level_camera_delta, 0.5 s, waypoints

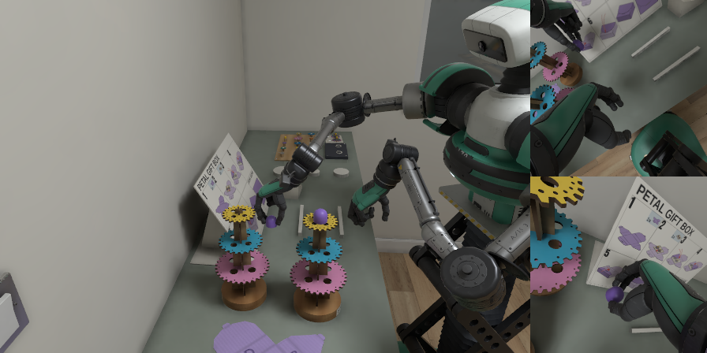R 1 601 942, 2 100 -5, -89 4 45, 25, tips 15 27 124, 24 67 125, 6 67 125, -10 43 56, -22 42 51. L 277 587 914, 32 94 9, 93 -29 -23, 46, tips 15 -16 124, 24 -77 125, 6 -77 125, -10 -40 66, -22 -39 60. Base. Camera 751, -1 44 90, 100 3 0

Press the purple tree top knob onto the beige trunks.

R464396451496460505485t500509498i499496499m500496498r500500500l501500500 L500500500t500500500i500500500m500500500r500500500l500500500 B500500500
